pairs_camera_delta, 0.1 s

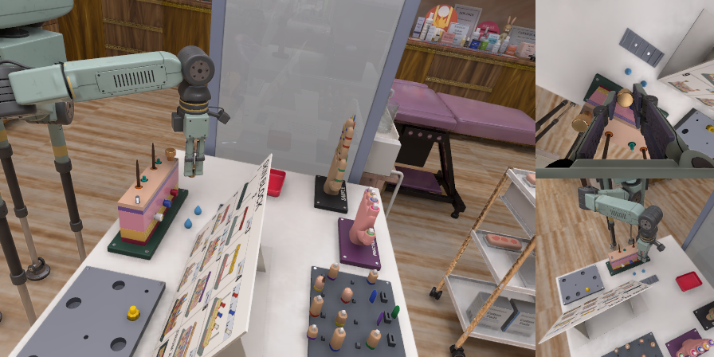R -188 -34 884, -14 83 54, 39 55 -74, 25. Camera 622, 14 -83 -53

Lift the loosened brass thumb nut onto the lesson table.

position x=+8 y=-3 z=+27 rotation rx=-4.0 ry=+23.0 rz=+14.7 grip=-4
